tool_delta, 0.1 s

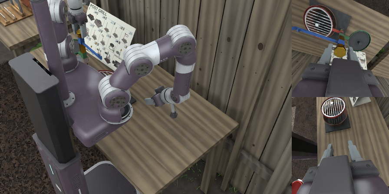R 27 1149 1081, -49 68 54, 75 1 66, 50. L -344 1051 1455, 0 100 -4, -76 2 65, 50. Base. Camera 1427, 0 73 69, 100 0 0

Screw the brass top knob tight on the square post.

R500500500 L500500501500500500500 B500500500
